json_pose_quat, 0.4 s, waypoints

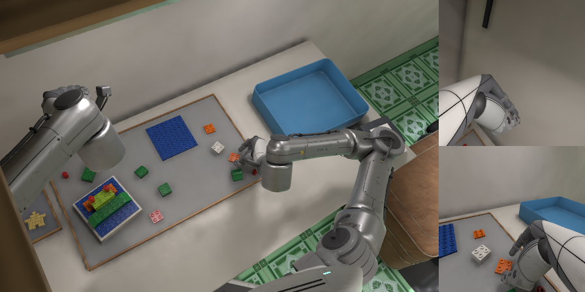R 488 -282 45, 39 27 -88, 58 -81 1, 20, tips 14 24 134, 16 74 135, 7 47 80, -11 44 71. L 697 82 378, 63 -53 -57, -64 -77 0, 0, tips 17 -43 134, 19 -56 136, 7 -47 74, -11 -45 66. Camera 160 162 1065, 33 -35 -88, -56 -82 12
{"right": {"position": [0.488, -0.282, 0.045], "rotation": [0.070, -0.924, -0.298, -0.231], "gripper": 0.020, "thumb": [0.014, 0.024, 0.134], "index": [0.016, 0.074, 0.135], "middle": [0.007, 0.047, 0.080], "ring": [-0.011, 0.044, 0.071]}, "left": {"position": [0.697, 0.082, 0.378], "rotation": [0.158, 0.833, -0.303, 0.435], "gripper": 0.000, "thumb": [0.017, -0.043, 0.134], "index": [0.019, -0.056, 0.136], "middle": [0.007, -0.047, 0.074], "ring": [-0.011, -0.045, 0.066]}}

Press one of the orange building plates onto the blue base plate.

{"right": {"position": [0.496, -0.277, 0.027], "rotation": [0.067, -0.924, -0.297, -0.233], "gripper": 0.008, "thumb": [0.016, 0.033, 0.134], "index": [0.017, 0.065, 0.136], "middle": [0.007, 0.047, 0.081], "ring": [-0.011, 0.044, 0.072]}, "left": {"position": [0.698, 0.082, 0.378], "rotation": [0.154, 0.836, -0.298, 0.435], "thumb": [0.018, -0.045, 0.133], "index": [0.018, -0.053, 0.135], "ring": [-0.011, -0.044, 0.066]}}
